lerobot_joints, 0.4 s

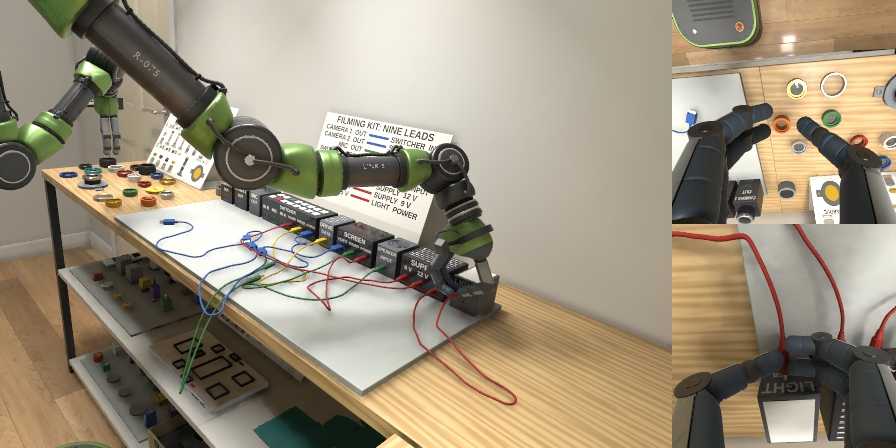R joints 28 40 53 -36 -73 -115, 623 -584 53, 0 0 -100, -2 100 0, 1, tips 0 -9 126, 12 9 130, -12 9 130. L joints 16 -3 138 -38 -109 -137, 372 369 176, 0 1 -100, 18 98 1, 24, tips 0 21 146, 12 -19 147, -12 -20 147. Torso joints 672. Base. Camera -102 -966 447, 68 66 -33, 71 -70 7
{"right_j1.pos": 28.4, "right_j2.pos": 39.9, "right_j3.pos": 52.6, "right_j4.pos": -35.7, "right_j5.pos": -73.5, "right_j6.pos": -115.1, "right_grip.pos": 1, "right_thumb_x.pos": 0.0, "right_thumb_y.pos": -8.7, "right_thumb_z.pos": 126.4, "right_index_x.pos": 11.5, "right_index_y.pos": 9.2, "right_index_z.pos": 130.4, "right_middle_x.pos": -11.5, "right_middle_y.pos": 9.4, "right_middle_z.pos": 130.4, "left_j1.pos": 15.9, "left_j2.pos": -3.4, "left_j3.pos": 137.8, "left_j4.pos": -37.8, "left_j5.pos": -109.1, "left_j6.pos": -136.9, "left_grip.pos": 19, "left_thumb_x.pos": 0.0, "left_thumb_y.pos": 21.4, "left_thumb_z.pos": 145.6, "left_index_x.pos": 11.5, "left_index_y.pos": -19.4, "left_index_z.pos": 146.7, "left_middle_x.pos": -11.5, "left_middle_y.pos": -20.1, "left_middle_z.pos": 146.7, "t1.pos": 672.1, "forward.pos": 0.0, "left.pos": 0.0, "turn_left.pos": 0.0}

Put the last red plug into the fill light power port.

{"right_j1.pos": 28.5, "right_j2.pos": 39.1, "right_j3.pos": 54.6, "right_j4.pos": -35.5, "right_j5.pos": -74.4, "right_j6.pos": -115.9, "right_grip.pos": 0, "right_thumb_x.pos": 0.0, "right_thumb_y.pos": -0.6, "right_thumb_z.pos": 121.3, "right_index_x.pos": 11.5, "right_index_y.pos": 0.1, "right_index_z.pos": 125.2, "right_middle_x.pos": -11.5, "right_middle_y.pos": 0.3, "right_middle_z.pos": 125.1, "left_j1.pos": 15.9, "left_j2.pos": -3.4, "left_j3.pos": 137.8, "left_j4.pos": -37.8, "left_j5.pos": -109.1, "left_j6.pos": -136.9, "left_grip.pos": 19, "left_thumb_x.pos": 0.0, "left_thumb_y.pos": 21.2, "left_thumb_z.pos": 145.6, "left_index_x.pos": 11.5, "left_index_y.pos": -19.3, "left_index_z.pos": 146.1, "left_middle_x.pos": -11.5, "left_middle_y.pos": -20.3, "left_middle_z.pos": 146.9, "t1.pos": 672.1, "forward.pos": 0.0, "left.pos": 0.0, "turn_left.pos": 0.0}
